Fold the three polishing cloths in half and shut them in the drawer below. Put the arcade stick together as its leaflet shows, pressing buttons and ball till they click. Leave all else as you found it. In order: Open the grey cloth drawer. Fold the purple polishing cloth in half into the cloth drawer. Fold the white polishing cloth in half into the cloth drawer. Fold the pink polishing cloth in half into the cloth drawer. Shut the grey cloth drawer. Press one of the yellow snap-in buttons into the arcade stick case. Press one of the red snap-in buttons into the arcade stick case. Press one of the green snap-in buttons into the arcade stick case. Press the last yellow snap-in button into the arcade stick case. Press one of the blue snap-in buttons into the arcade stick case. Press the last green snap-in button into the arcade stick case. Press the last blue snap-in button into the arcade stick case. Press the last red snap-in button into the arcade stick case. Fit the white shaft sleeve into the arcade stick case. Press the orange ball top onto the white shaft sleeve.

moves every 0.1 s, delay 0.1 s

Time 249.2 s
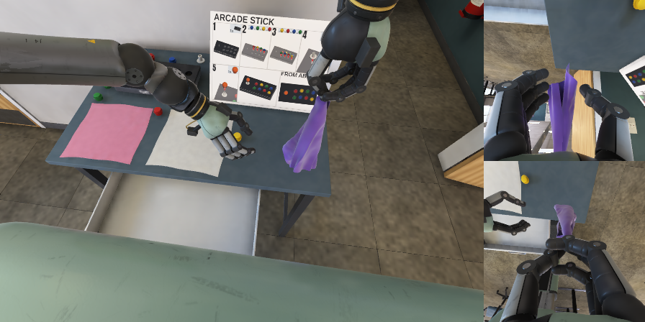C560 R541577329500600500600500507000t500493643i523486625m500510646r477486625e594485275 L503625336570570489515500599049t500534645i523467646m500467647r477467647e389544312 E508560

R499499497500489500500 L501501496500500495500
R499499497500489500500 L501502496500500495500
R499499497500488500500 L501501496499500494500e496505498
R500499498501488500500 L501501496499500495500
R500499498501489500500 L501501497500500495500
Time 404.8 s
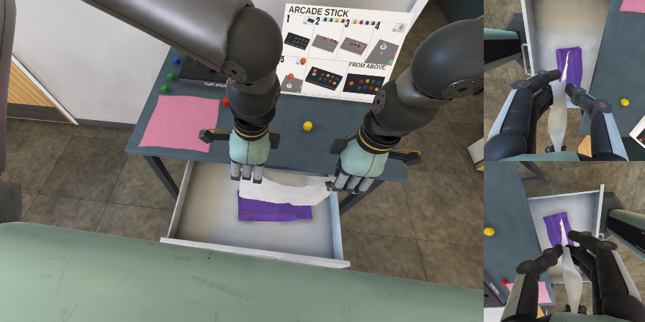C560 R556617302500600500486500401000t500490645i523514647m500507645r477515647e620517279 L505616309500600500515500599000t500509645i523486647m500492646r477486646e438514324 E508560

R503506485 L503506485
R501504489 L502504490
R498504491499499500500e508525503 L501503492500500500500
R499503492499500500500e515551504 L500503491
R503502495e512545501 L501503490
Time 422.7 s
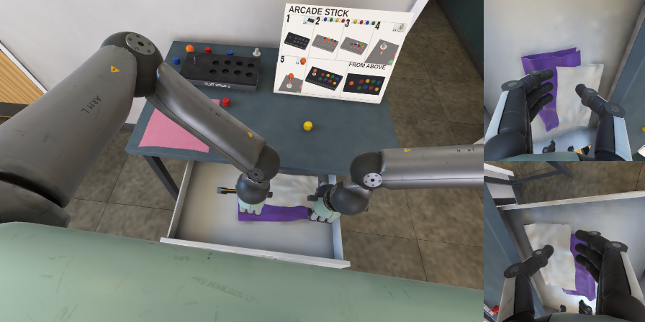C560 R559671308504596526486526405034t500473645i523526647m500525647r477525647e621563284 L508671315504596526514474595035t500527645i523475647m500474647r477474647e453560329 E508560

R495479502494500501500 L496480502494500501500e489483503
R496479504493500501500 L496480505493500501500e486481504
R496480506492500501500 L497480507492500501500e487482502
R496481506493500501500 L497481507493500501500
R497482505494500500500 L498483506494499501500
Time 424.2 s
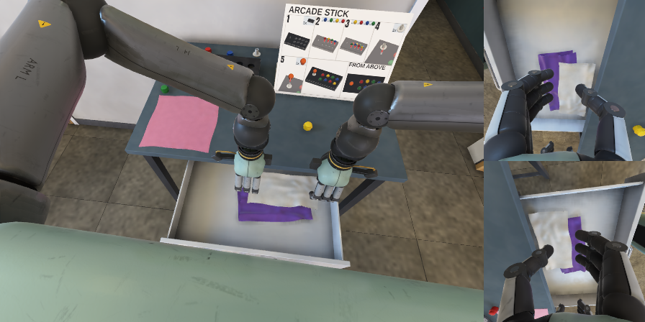C560 R556650313500600500486500401034t500473645i523526647m500525647r477525647e618548290 L505650321501600500515500599036t500527645i523475647m500474647r477474647e441544330 E508560

hold
hold
B499505500
B498516500
B496530500
B494542500
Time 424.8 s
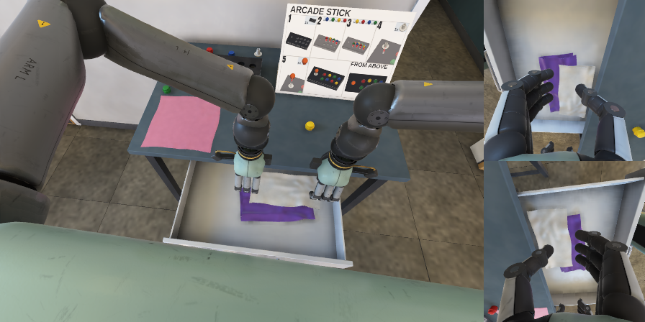C560 R555651313499600500485500401034t500473645i523526647m500525647r477525647e615548290 L504650321500600500515500599036t500527645i523475647m500474647r477474647e438544330 E508560

B493552500
B493558500
B492560500
B492557500
L503499499 B493553500
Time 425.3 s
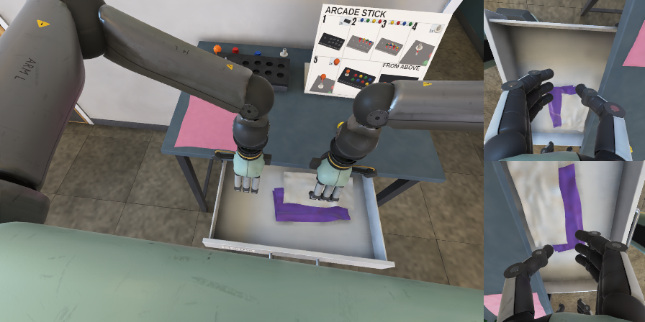C560 R556650313500600500486500401034t500473645i523526647m500525647r477525647e622548290 L505650321501600500515500599036t500527645i523475647m500474647r477474647e445544330 E508560

B494543500
B496531500
B498518500
hold
hold
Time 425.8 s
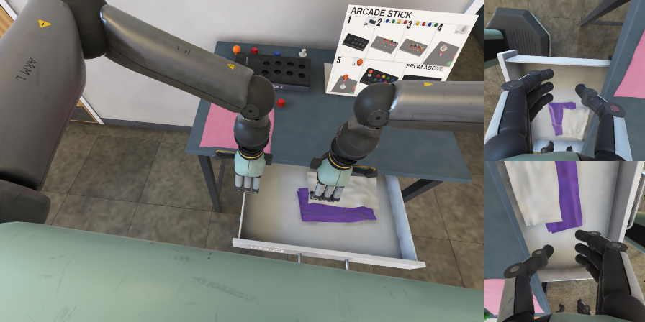C560 R557650313500600500486500401034t500473645i523526647m500525647r477525647e620548289 L506650321501600500515500599036t500527645i523475647m500474647r477474647e443544330 E508560

hold
hold
hold
hold
hold
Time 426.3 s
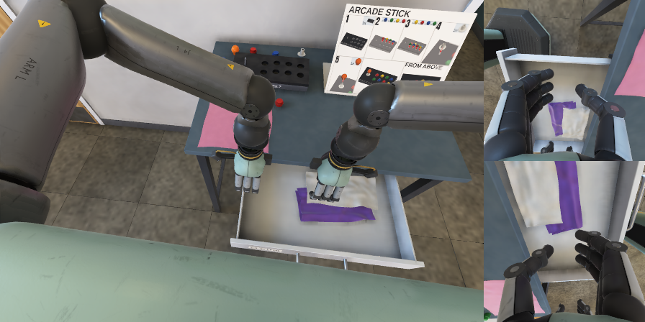C560 R556650313500600500486500401034t500473645i523526647m500525647r477525647e618548290 L505650321501600500515500599036t500527645i523475647m500474647r477474647e441544330 E508560

hold
hold
hold
R495500505 L496500505
R491500511 L492500511
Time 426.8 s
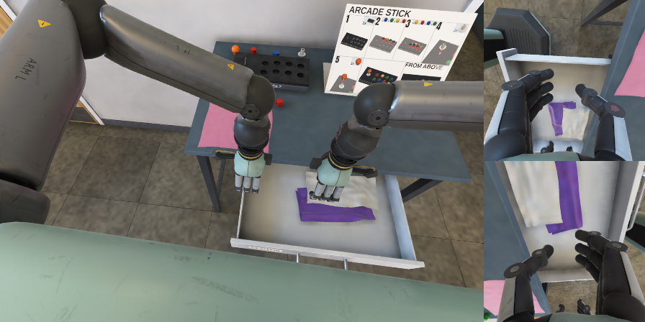C560 R555651314500600500485500401034t500473645i523526647m500525647r477525647e617548290 L505650322500600500515500599036t500527645i523475647m500474647r477474647e440544331 E508560

R486501518 L488501518
R483502524 L485502523
R479502530 L482502528
R476502535 L479502533
R475503537 L478502536
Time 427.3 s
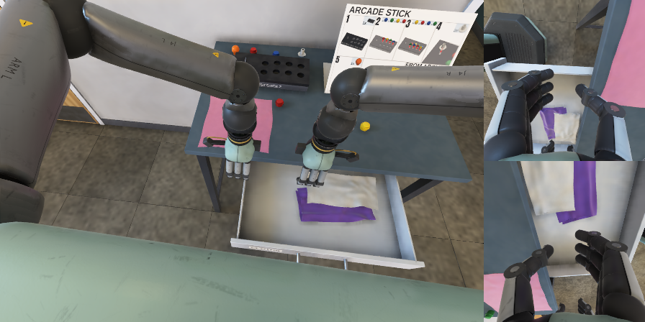C560 R547652327500600499486499401034t500473645i523526647m500525647r477525647e609549297 L498651334500600500515500599036t500527645i523475647m500474647r477474647e434544330 E508560

R474503539 L477502537
R474503539 L477503538
R474503538 L478503537
R474503539 L478503537e496499500
R475503538 L478502536e501499500
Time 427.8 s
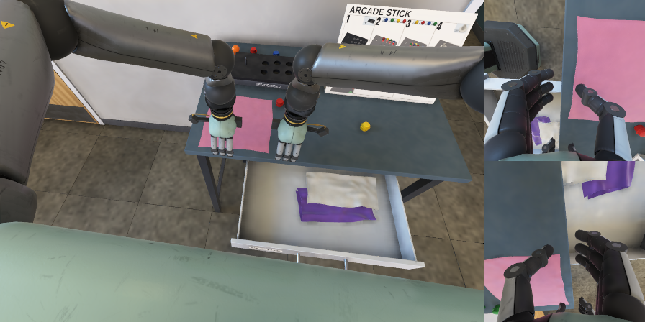C560 R532655351500600499485499401034t500473645i523526647m500525647r477525647e584552309 L485654357501600500515500599036t500527645i523475647m500474647r477474647e427544329 E508560

R475503537 L479502536
R478503534 L481502532
R481502529 L484501527
R485501523 L486501522
R490500516 L491500515
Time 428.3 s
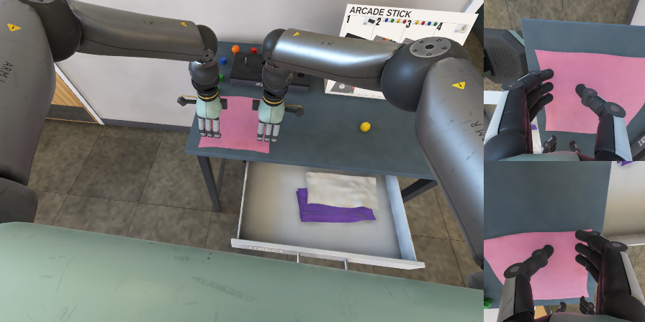C560 R521656368500600499486499401034t500473645i523526647m500525647r477525647e564555312 L476655373501600500515500599036t500527645i523475647m500474647r477474647e428545329 E508560

R494500510 L495499510
R497500505 L497499505
hold
hold
hold
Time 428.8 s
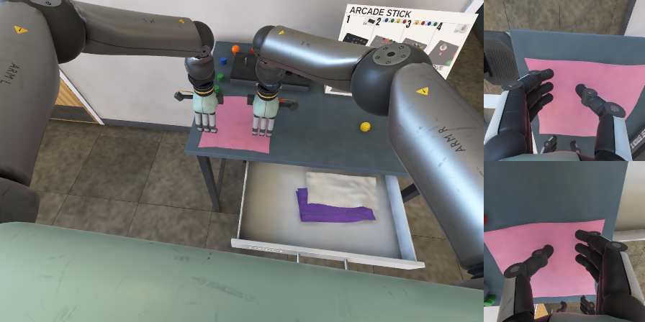C560 R519657372500600500485500401034t500473645i523526647m500525647r477525647e553557312 L473655377500600500515500599036t500527645i523475647m500474647r477474647e429546329 E508560

hold
hold
R503498497 L502499498
hold
hold
hold
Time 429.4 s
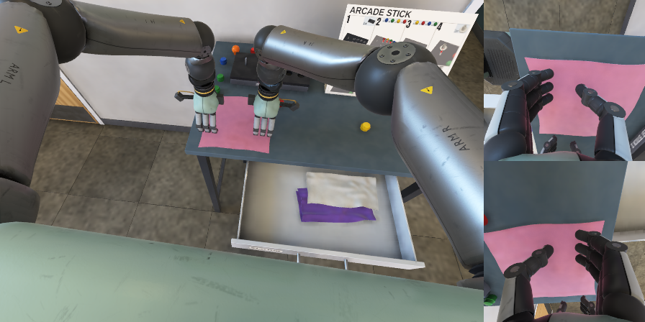C560 R519656372500600500485500401034t500473645i523526647m500525646r477525647e554556313 L474655377500600500515500599036t500527645i523475647m500474647r477474647e429546329 E508560

hold
R500504497 L500504498
R499509496 L500508498
R499512496 L500511498
R500511496 L501512498
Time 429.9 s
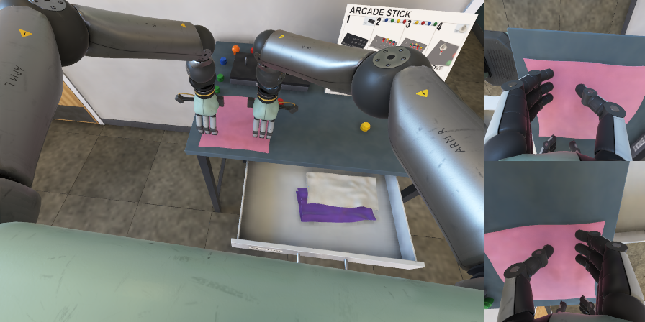C560 R519659372500600500485500401034t500473645i523526647m500525647r477525647e554558312 L474658377500600500514500599036t500527645i523475647m500474647r477474647e430547329 E508560

R500511496 L501511498
R500509497 L501509498
R500506498 L500507498
R501504498 L500504499
R501502498
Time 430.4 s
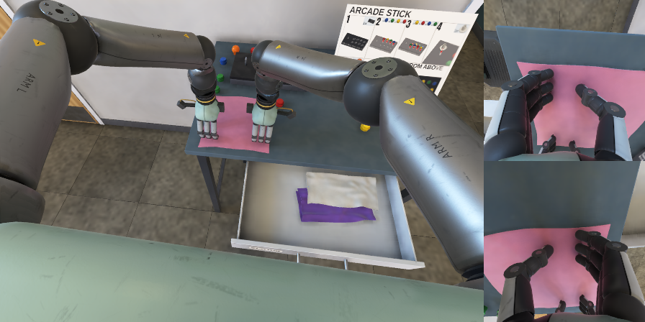C560 R518665371500600500485500401034t500473645i523526647m500525646r477525647e551562312 L474664377500600500514500599036t500527645i523474647m500474647r477474647e431551329 E508560

hold
hold
R501501496 L500501496
R500501493 L500501494
R500501490 L499501491
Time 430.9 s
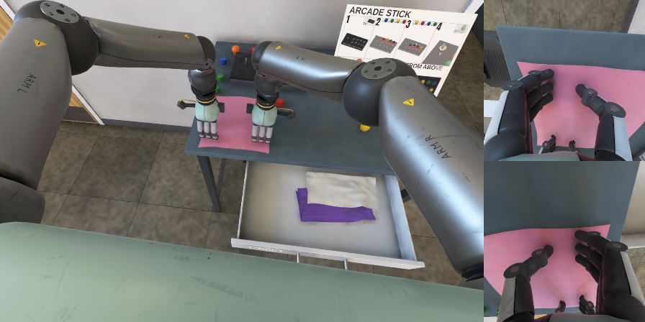C560 R518665371500600500485500401034t500473645i523524646m500525646r477525646e551562312 L474664377500600500514500599035t500528645i523476646m500475646r477475646e431551329 E508560

R499501487 L499501488t500499500
R499501486i500503501m500502500r500502500 L499501486
R499501486i500504501m500503501 L498501486i500496501
R500501486i500505502 L499501487t500498501
R501501486r500502501 L500501487i500495501m500498501r500499501
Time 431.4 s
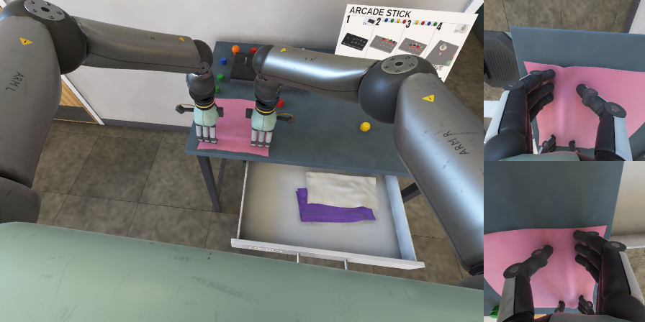C560 R517665365500600500485500401034t500472645i523523646m500524646r477525646e559561312 L473664371500600501515499599035t500529645i523477646m500476646r477475646e426550329 E508560

R502501486i500506502m500503501 L502501486t500497500
R503500486i500507502 L502501486t500495499i500496501
R503501486i500508502m500503501 L503501486m500499500r500499500
R504501487i500508501m500503501 L503501487t500495499
R504501487 L503501487t500496499m500498500
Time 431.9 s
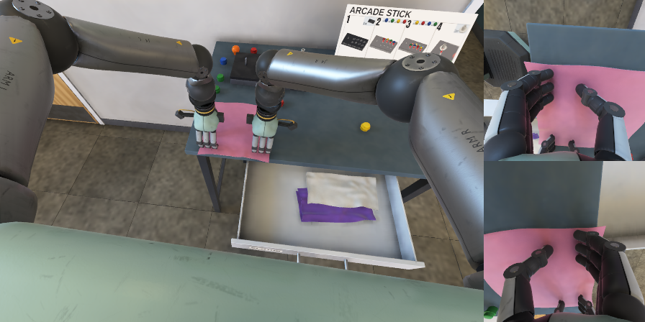C560 R518665360500600500485500401035t500473645i523523646m500525647r477526647e564560312 L474664366500600501515499599034t500527645i523475646m500475647r477476647e424550328 E508560

R504501487i500508501e507498500 L503501487
R503499488i500507501m500503500 L502499489i500496501r500498500e500498499
R502496491 L501496492t500499500
R502493494m500502500 L501493495t500501500i500496501
R501492497i500499500m500499500r500499500 L501491498t500502500i500499500m500501500r500500501
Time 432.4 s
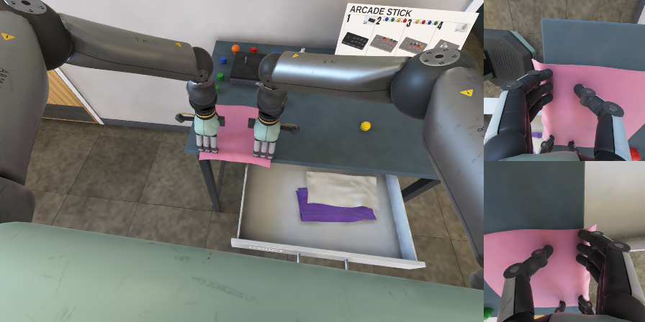C560 R519663355500600500485500401037t500473645i523530647m500528647r477526647e569558312 L475662362500600500515500599033t500524644i523473647m500474647r477474646e423548328 E508560

Ri500496500m500498500 Lt500503500i500502499m500501500r500501500
R500497499i500495500 Lr500501500
L500499498
Li500501500
hold
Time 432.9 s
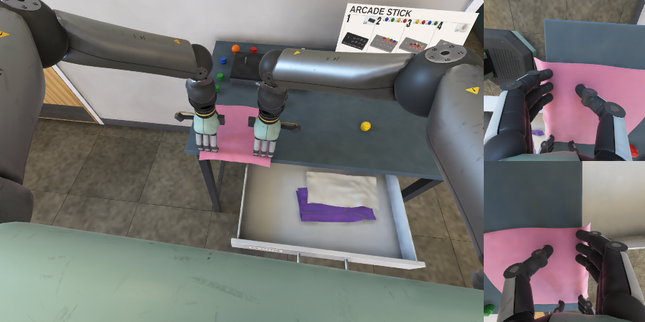C560 R519661355500600500485500401036t500473645i523526647m500526647r477525647e570557312 L475660362500600500515500599035t500527645i523474646m500475647r477474647e422547328 E508560

hold
hold
R500500499
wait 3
R501498495503500500500t500497500i500503500m500503500r500503500 L499498495503500499500t500504500i500496500m500496500r500496500
R501496489506500499500t500494500i500506500m500506500r500507500 L498497490506500499500t500507500i500493500m500492500r500493500
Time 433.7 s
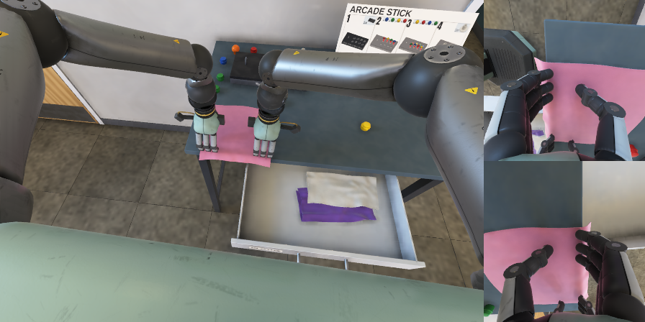C560 R519662354500600501485501401036t500472645i523526647m500526647r477526647e571557312 L474660361501600502515498599036t500528645i523474647m500474647r477474647e421547327 E508560

R501494484508500499500t500490500i500509500m500509500r500510500 L496495485508500499500t500510500i500490500m500489500r500490500
R499493481510500499500t500489500i500511500m500511500r500511500 L496494481510500499500t500512500i500489500m500488500r500489500
R500492478512500498500t500490500i500510500m500509500r500509500 L495494479512500498500i500491500r500491500
R500492476513500498500 L494494478514500498500
R500494477514500498500 L494495478514500498500
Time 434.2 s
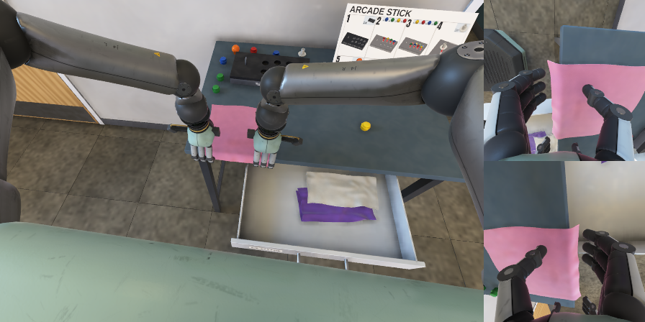C560 R519658346503598519486519403059t500461645i523539647m500538647r477538647e578555311 L472658353504598520514480597061t500540645i523461647m500461647r477461647e411545325 E508560

R500498480514501498500 L496499481514500498500
R501504485514501498500 L497505486514500498500
R501509490514500498500 L498509491514501498500e486523493
R501511493515500497500 L499511492514501498500e486527492
R500511492515500497500 L499511492515500498500e486527492
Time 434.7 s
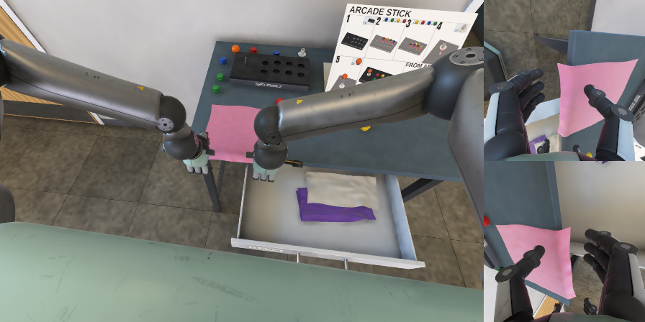C560 R519660339507589545487545412063t500458645i523541647m500540647r477540647e578557311 L470660346508589545513455588064t500542645i523460647m500460647r477460647e402551321 E508560

R500511491514500498500 L499511492515500498500e486527489
R501511492513500498500 L499510493514500498500e485523488
R501510494512500498500 L499509493512500498500e491514492
R501508494510500498500 L499507495510500498500e503504501
R501505495507500499500 L500504497508501498500e512497508
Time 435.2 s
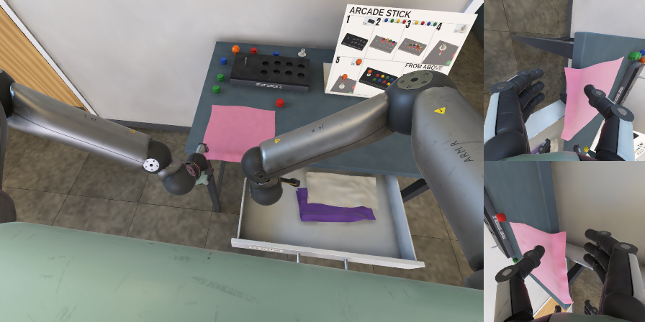C560 R519666336510575565489566425063t500458645i523541647m500540647r477540647e569566311 L469666343510575565511434575064t500542645i523460647m500460647r477460647e396564316 E508560

R502503497505500500500 L500503498506501499500e516496510
R502501498503500500500 L500500500
hold
hold
hold
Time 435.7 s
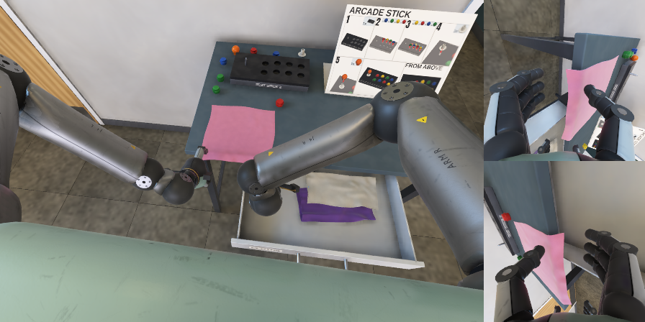C560 R519667335510571570490571430063t500458645i523541647m500540647r477540647e565571310 L468667343511571570511429570064t500542645i523460647m500460647r477460647e401562319 E508560

R500501501 L500501501
R500503504 L500502504e496505497
R500504507 L500503506e493510494
R500504508 L499504507e492510493
R500504509 L499503509e494509494
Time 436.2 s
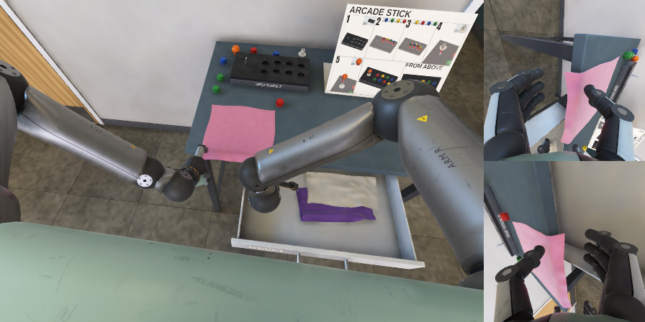C560 R519669338510571570490570430063t500458645i523541647m500540647r477540647e565570310 L468669346511571570510429570064t500542645i523460647m500460647r477460647e398565317 E508560

R501503511 L500503511501500500500e492509493
R502501513 L502501513e492511492
R503500513500500500500 L502500513500500500500e491511491
R502499513 L502499512e492509492
R502499512e506497500 L501499511e494507494
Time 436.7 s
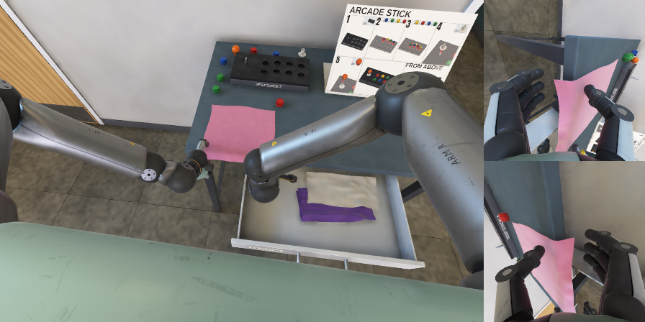C560 R520670345511571570490571430063t500458645i523541647m500540647r477540647e566567311 L469670353511570570510429570064t500542645i523460647m500460647r477460647e395569314 E508560

R502499509e509500499 L502499509
R503499508e508500499 L503498508
R502498506e504498500 L503498506
R501499504e502499500 L502499504
hold
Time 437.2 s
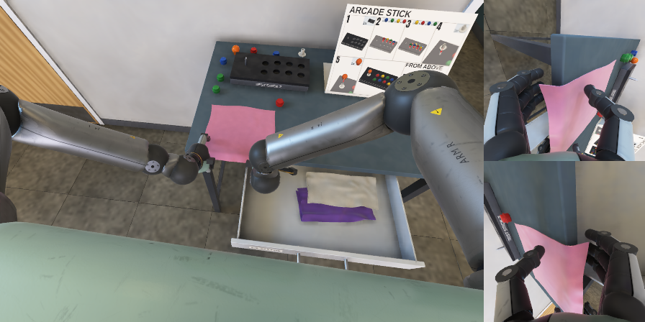C560 R520670350510571570490571430063t500458645i523541647m500540647r477540647e569566311 L469669358511570570510429570064t500542645i523460647m500460647r477460647e394571312 E508560

hold
R501499499 L500499499
hold
Rt500502500i500498500m500498500r500498500 Lt500498500i500502500m500502500r500502500
R501497497t500505500i500495500m500495500r500495500 L500498497t500495500i500505500m500505500r500505500
R500494495t500509500i500492500m500491500r500491500 L500496496t500491500i500509500m500509500r500509500
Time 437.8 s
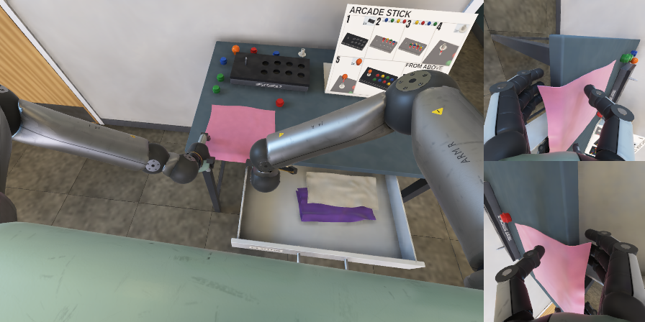C560 R520670351510571570490570430062t500459645i523540647m500539647r477539647e569566311 L469669358511570570510429570063t500541645i523460647m500460647r477460647e394570312 E508560

R500492495t500511500i500490500m500489500r500489500 L500494496t500489500i500511500m500511500r500511500
R500492496t500512500i500488500m500488500r500488500 L501492496t500488500i500512500m500512500r500512500
R500492497t500512499i500488499m500499499r500499499 L501492496t500488500i500512500m500512500r500512500
R500492498t500512500i500499499r500501499 L500492498t500488500i500499500m500499500r500512500
R501492499t500512500i500501499 L500492499t500488500r500500499
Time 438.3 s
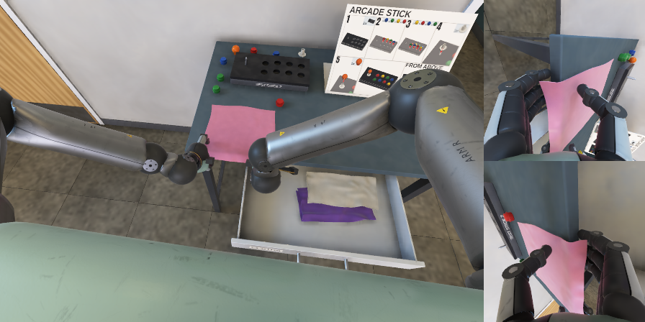C560 R520667349510571569490570430039t500472645i523528647m500529647r477530647e570565311 L469667356511571570510429570038t500528645i523472647m500473647r477474647e392570312 E508560

R501493498t500501500i500496499m500496500r500496500 L501492499t500499500i500504499m500503499r500503499
R500494497t500502498i500492499m500493500r500492499 L501494498t500498499i500509499m500509499r500506498
R500496496t500502498i500491499m500492500r500491499 L500496497t500499499
R500497496t500502499 L500496497r500505499
R500498497t500502500m500497500 L500497497t500498499i500504499m500504499r500504499
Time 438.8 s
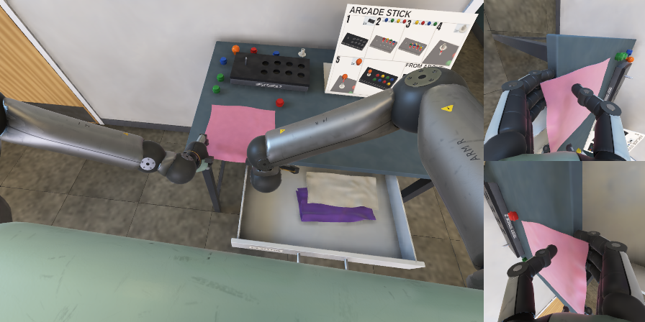C560 R520664348510571570490570430027t500480644i523523646m500525646r477525646e571565311 L469664355511571570510429570025t500520644i523477646m500478646r477479646e391569311 E508560

R500499497i500497500m500498500r500498500 L501499497t500498500i500504500m500503500r500503500
R501501497t500502500i500497500m500498500r500498500 L501501497t500498500i500503500
R501502496t500502500i500497500m500497500r500497500 L501502496t500498500m500502500r500502500
R501502496t500503499i500497500r500497500 L500502496t500497500i500502500m500502500r500502500
R500501496t500498502i500500501m500500501r500501501 L500502497t500497499i500503500m500503500r500503500
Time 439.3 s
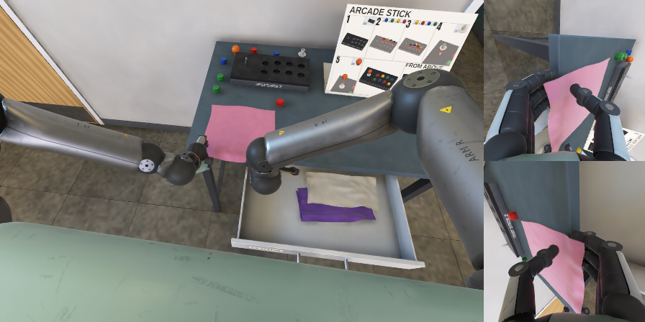C560 R520665347510571570490570430020t500483644i523518646m500521646r477521646e571566311 L469664354511570570510429570018t500518644i523481646m500482646r477483646e391569311 E508560

R500501497t500501502i500498501m500497501r500498501 L500501497t500496499m500503500r500503500
R500501497t500501501i500497500m500496500r500496500 L500501497t500500502m500501501r500501501
Rm500494500r500495500 L500501497t500502501i500499500m500499500r500499500
Ri500498500r500495500 Lt500497499i500503499m500502499r500502499
Rt500505498i500498499m500498499r500499499 Lt500500501i500500501m500501500r500501500
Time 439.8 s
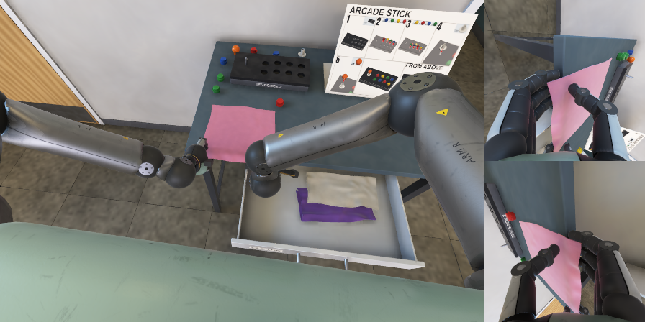C560 R520666346510571570490570430016t500483645i523515646m500517647r477517646e570567311 L469665353511570570510429570014t500516644i523484646m500484647r477485646e391569311 E508560

Rt500501500i500499500m500499500r500499500 Lt500499500i500499500m500500501r500499500
Rm500499500r500499500 Lt500496499i500501500m500502500r500502500
Lt500501500i500501500m500501500r500500501
Lt500499500r500501500
Rr500499500 Lt500502501i500501500
Li500501500
Lt500494500m500505499r500499500
hold
Lm500505499
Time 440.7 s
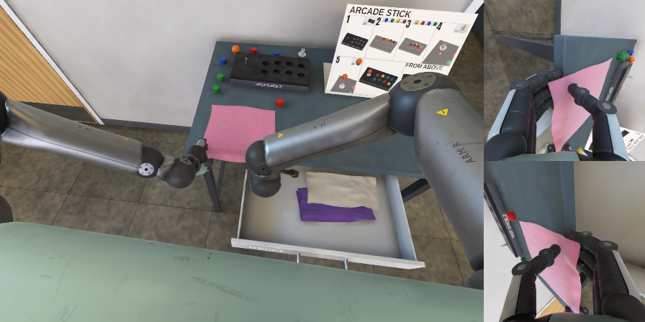C560 R520665346510571570490571430011t500485645i523514646m500514647r477514646e570567311 L469665353511570570510429570007t500513645i523486646m500488646r477486646e391569311 E508560

Lm500505499
Lm500505499
Lm500505499
Lm500506498
Lm500507497
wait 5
Rt500507499i500501500m500494498
hold
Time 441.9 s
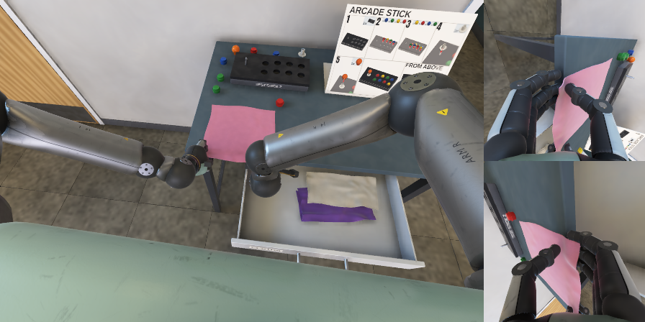C560 R520665346510571570490571430009t500486645i523514646m500513646r477514646e570567311 L469665353511571570510429570001t500510645i523486646m500491646r477486646e391569311 E508560

Rm500494498
Rm500495499
Rm500495499
Rm500495499
Rm500494498
Rm500493497
hold
Rm500492497
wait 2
R501496500500500500500 L501496500499500500500
R501493500499500500500 L502493500498500500500
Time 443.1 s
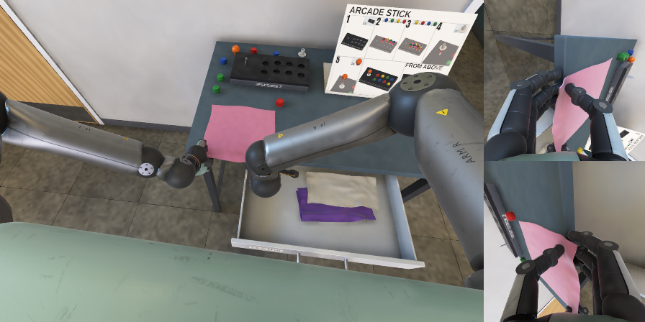C560 R520666345510571569490570430000t500491644i523515646m500509646r477514646e570567311 L469665353511571570510429570001t500510645i523486646m500491646r477486646e390569311 E508560

R501489500497500501500 L502490500497500501500
R501487500496500501500t500501500 L502488501497500501500
R501487500495500500500m500495498 L502486500495500501500m500507497
R501485500495500501500m500497498 L502484500494500501500m500504498
R501483501494500501500m500497499 L501484502494500501500m500503499
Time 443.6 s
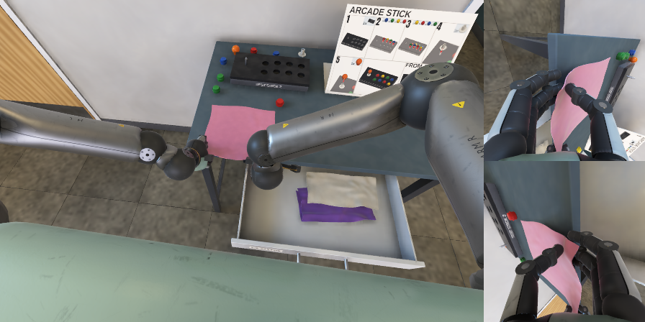C560 R520660346510576564489565425000t500489645i523515646m500507645r477514646e574561311 L469659354511575565511434575000t500510645i523486646m500493645r477486646e388569308 E508560

R501482502493500501500e509482501 L501483503493500501500
R501481503492500501500e509480501 L501481504491500502500
R502481504491500501500 L501481504491500502500
R502480505491500502500 L501480505491499502500
R501480504491500502500 L501480505491499502500
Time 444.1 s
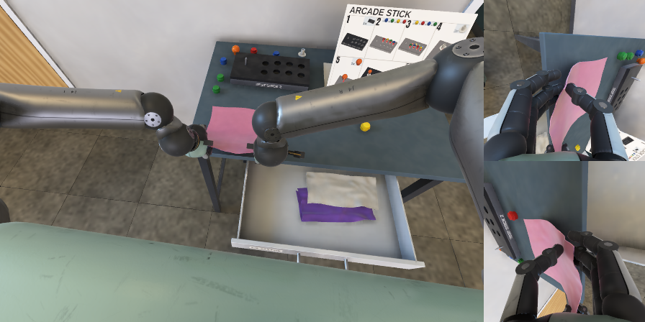C560 R520650348508585553488553416000t500489645i523515646m500507645r477514646e579551311 L469650356509584553512446583000t500510645i523486646m500493645r477486646e391564313 E508560

R501480504491500501500 L502479505490500502500
R501480505491500501500 L502480505490500502500
R502480505491500501500 L502480505491500502500
R502482504492500501500e502483499 L502482504492500502500e510484509
R501484504493500501500e499480499 L501484503493500501500e509481507
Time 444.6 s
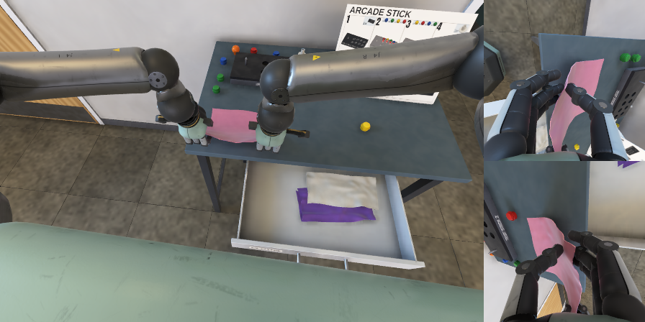C560 R521640350506593537487538408000t500489645i523515646m500507645r477514646e582543310 L470640358506592538514462591000t500510645i523486646m500493645r477486646e396555317 E508560

R500487502494500501500e499485499 L501486503494500501500e508483506
R501492501496500501500e500491499 L501491501
R501497500
L501499499
L500498499500500500500
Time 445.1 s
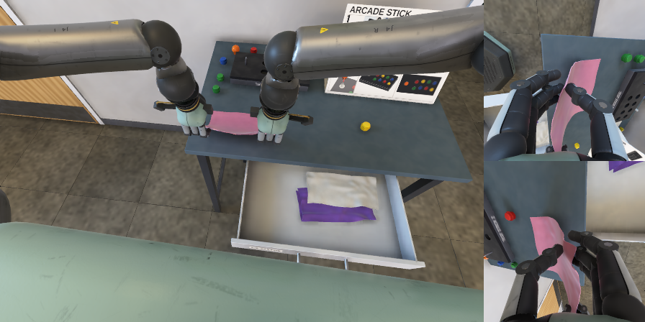C560 R521636352505595530486531406000t500490645i523515646m500507645r477514646e582538309 L470635359505595531514468594000t500510645i523486646m500493645r477486646e398551318 E508560

L500499499
hold
hold
hold
hold
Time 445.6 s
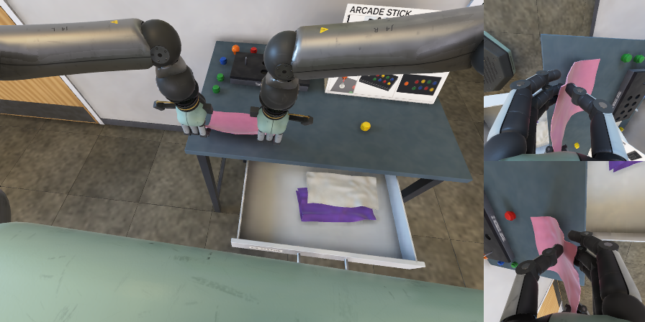C560 R521636352505595530486531406000t500490645i523515646m500507645r477514646e582538309 L470635359505595531514468594000t500511645i523486646m500493645r477486646e398551318 E508560

hold
hold
hold
hold
hold
